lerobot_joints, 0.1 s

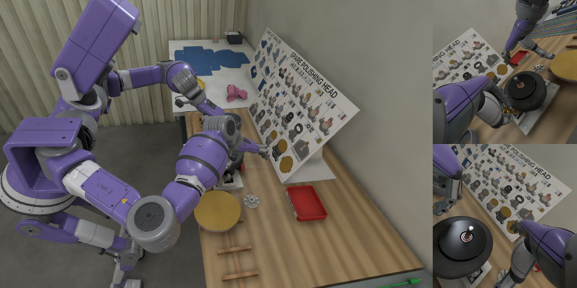R joints 115 48 -73 107 66 -74 38, 572 -137 117, 0 -2 -100, 94 35 0, 96, tips 15 -33 109, 21 127 109, 4 127 110, -12 129 106. L joints 114 34 -70 119 59 -89 60, 500 21 131, 0 0 -100, -94 34 0, 11, tips 15 -33 124, 24 -59 125, 6 -59 125, -10 -42 58. Torso joints 364. Base. Camera 369 -699 703, 15 75 -65, 98 -17 3
{"right_j1.pos": 114.6, "right_j2.pos": 48.3, "right_j3.pos": -73.1, "right_j4.pos": 107.1, "right_j5.pos": 66.3, "right_j6.pos": -73.8, "right_j7.pos": 38.2, "right_grip.pos": 100, "right_thumb_x.pos": 14.9, "right_thumb_y.pos": -33.3, "right_thumb_z.pos": 108.7, "right_index_x.pos": 20.9, "right_index_y.pos": 126.9, "right_index_z.pos": 109.0, "right_middle_x.pos": 4.1, "right_middle_y.pos": 127.4, "right_middle_z.pos": 110.0, "right_ring_x.pos": -12.4, "right_ring_y.pos": 128.7, "right_ring_z.pos": 106.4, "left_j1.pos": 114.1, "left_j2.pos": 33.9, "left_j3.pos": -70.5, "left_j4.pos": 119.0, "left_j5.pos": 59.5, "left_j6.pos": -88.5, "left_j7.pos": 60.0, "left_grip.pos": 11, "left_thumb_x.pos": 15.4, "left_thumb_y.pos": -33.1, "left_thumb_z.pos": 124.5, "left_index_x.pos": 23.9, "left_index_y.pos": -58.7, "left_index_z.pos": 124.9, "left_middle_x.pos": 6.0, "left_middle_y.pos": -59.0, "left_middle_z.pos": 125.3, "left_ring_x.pos": -9.8, "left_ring_y.pos": -42.1, "left_ring_z.pos": 57.8, "t1.pos": 364.0, "forward.pos": 0.0, "left.pos": 0.0, "turn_left.pos": 0.0}

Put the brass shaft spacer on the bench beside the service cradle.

{"right_j1.pos": 117.8, "right_j2.pos": 44.0, "right_j3.pos": -72.3, "right_j4.pos": 109.9, "right_j5.pos": 66.6, "right_j6.pos": -79.1, "right_j7.pos": 44.6, "right_grip.pos": 100, "right_thumb_x.pos": 14.8, "right_thumb_y.pos": -34.2, "right_thumb_z.pos": 108.1, "right_index_x.pos": 21.0, "right_index_y.pos": 128.6, "right_index_z.pos": 108.9, "right_middle_x.pos": 4.1, "right_middle_y.pos": 128.7, "right_middle_z.pos": 109.7, "right_ring_x.pos": -12.4, "right_ring_y.pos": 128.7, "right_ring_z.pos": 106.4, "left_j1.pos": 109.4, "left_j2.pos": 41.3, "left_j3.pos": -72.8, "left_j4.pos": 124.9, "left_j5.pos": 56.3, "left_j6.pos": -84.4, "left_j7.pos": 59.5, "left_grip.pos": 0, "left_thumb_x.pos": 16.1, "left_thumb_y.pos": -39.8, "left_thumb_z.pos": 122.8, "left_index_x.pos": 23.2, "left_index_y.pos": -55.3, "left_index_z.pos": 123.8, "left_middle_x.pos": 5.9, "left_middle_y.pos": -56.7, "left_middle_z.pos": 123.8, "left_ring_x.pos": -9.8, "left_ring_y.pos": -41.3, "left_ring_z.pos": 58.4, "t1.pos": 365.3, "forward.pos": 0.0, "left.pos": 0.0, "turn_left.pos": 0.0}
